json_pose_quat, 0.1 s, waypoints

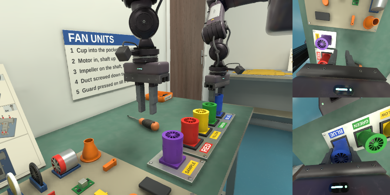R 286 -93 63, 0 0 -100, 28 96 0, 51. L 371 281 136, 0 0 -100, 100 0 0, 26. Base. Camera 115 636 281, 57 -78 -25, -81 -58 -4
{"right": {"position": [0.286, -0.093, 0.063], "rotation": [0.000, 0.143, 0.990, 0.001], "gripper": 0.051}, "left": {"position": [0.371, 0.281, 0.136], "rotation": [0.000, -0.708, -0.706, 0.001], "gripper": 0.026}, "base": [0.000, 0.000, 0.000]}

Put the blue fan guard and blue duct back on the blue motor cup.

{"right": {"position": [0.285, -0.094, 0.057], "rotation": [0.001, 0.148, 0.989, -0.001], "gripper": 0.046}, "left": {"rotation": [-0.004, -0.707, -0.707, 0.006]}}
